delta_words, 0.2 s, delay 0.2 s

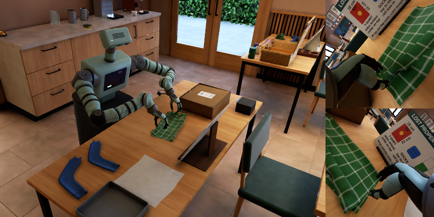R 10 895 1331, -1 100 0, 97 1 -25, 36, tips 12 15 105, 18 63 105, 3 63 106. L 109 927 1585, 0 100 0, -82 0 57, 33, tips 13 -17 105, 18 -62 106, 3 -64 105. Base. Camera 968, 1 50 87, 100 -2 0

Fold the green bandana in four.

R right 55 down 11 near 24 cw 6 tipright 1 close 1t500500500i500500500m500500500 L right 54 up 18 near 5 ccw 2 open 3t500502500i500498499m500499500 B500500500
